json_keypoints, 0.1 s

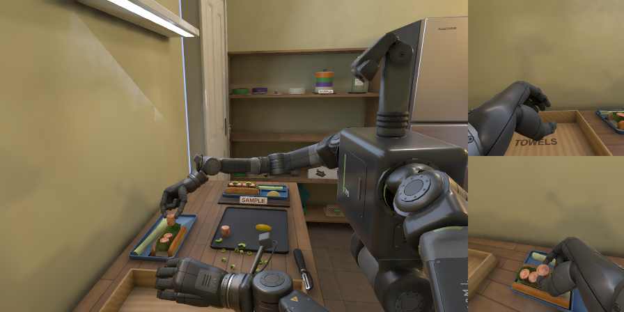R 601 -180 967, 5 70 -71, 100 -7 0, 13, tips 15 27 124, 15 66 125, 7 44 66, -10 42 59, -22 40 53. L 488 182 1003, 58 -58 -57, -79 -22 -58, 29, tips 15 -25 125, 21 -69 126, 4 -69 125, -12 -70 121, -27 -72 109. Base. Camera 334 699 1404, 6 -96 -26, -100 -5 -2
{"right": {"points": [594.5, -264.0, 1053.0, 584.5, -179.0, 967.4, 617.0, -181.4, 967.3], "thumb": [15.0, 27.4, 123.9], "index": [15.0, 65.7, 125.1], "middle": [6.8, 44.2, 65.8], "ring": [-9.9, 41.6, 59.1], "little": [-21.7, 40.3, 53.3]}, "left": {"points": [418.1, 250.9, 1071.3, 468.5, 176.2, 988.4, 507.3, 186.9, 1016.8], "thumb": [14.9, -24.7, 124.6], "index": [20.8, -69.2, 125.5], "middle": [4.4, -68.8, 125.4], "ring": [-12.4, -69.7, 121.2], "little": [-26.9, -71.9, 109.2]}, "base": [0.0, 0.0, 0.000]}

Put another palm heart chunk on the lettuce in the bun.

{"right": {"points": [594.5, -263.8, 1048.9, 590.6, -179.1, 963.3, 610.5, -180.6, 963.2], "thumb": [15.3, 32.8, 122.7], "index": [16.2, 60.8, 123.9], "ring": [-10.1, 41.0, 59.7], "little": [-21.4, 40.3, 53.1]}, "left": {"points": [418.2, 250.8, 1071.3, 468.5, 176.2, 988.3, 507.4, 186.9, 1016.9], "thumb": [14.8, -24.8, 124.6], "middle": [4.4, -68.5, 125.4], "ring": [-12.4, -68.8, 121.2], "little": [-27.0, -72.0, 109.2]}}
